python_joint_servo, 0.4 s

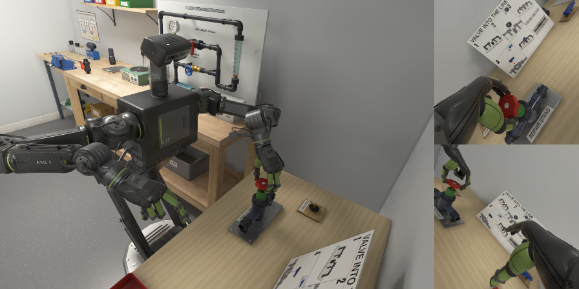R joints 62 102 -47 132 92 -41 15, 403 -315 223, 32 13 -94, 86 37 35, 96, tips 15 -12 123, 24 105 124, 6 106 125, -10 40 66, -21 39 59. L joints 83 29 -68 107 60 -87 51, 499 36 167, 0 0 -100, -93 38 0, 49, tips 15 -13 124, 24 -77 125, 6 -78 125, -10 -40 64, -21 -39 58. Torso joints 393. Base. Camera 773 -592 713, -52 68 -51, 77 64 5
right.servo_j([1.081, 1.781, -0.824, 2.298, 1.603, -0.719, 0.256])
right.gripper.move(0.096)
right.move_thumb(0.015, -0.012, 0.123)
right.move_index(0.024, 0.105, 0.124)
right.move_middle(0.006, 0.106, 0.125)
right.move_ring(-0.010, 0.040, 0.066)
right.move_little(-0.021, 0.039, 0.059)
left.servo_j([1.454, 0.502, -1.187, 1.869, 1.049, -1.514, 0.885])
left.gripper.move(0.049)
left.move_thumb(0.015, -0.013, 0.124)
left.move_index(0.024, -0.077, 0.125)
left.move_middle(0.006, -0.078, 0.125)
left.move_ring(-0.010, -0.040, 0.064)
left.move_little(-0.021, -0.039, 0.058)
torso.move(0.393)
base.move(0.000, 0.000, 0.000)

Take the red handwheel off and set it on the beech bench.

right.servo_j([1.081, 1.782, -0.824, 2.299, 1.603, -0.718, 0.256])
right.move_index(0.023, 0.106, 0.124)
right.move_little(-0.021, 0.040, 0.059)
left.servo_j([1.461, 0.501, -1.182, 1.865, 1.056, -1.519, 0.881])
left.gripper.move(0.034)
left.move_thumb(0.019, -0.061, 0.108)
left.move_index(0.022, -0.052, 0.119)
left.move_middle(0.006, -0.053, 0.116)
left.move_ring(-0.010, -0.040, 0.060)
left.move_little(-0.020, -0.040, 0.055)
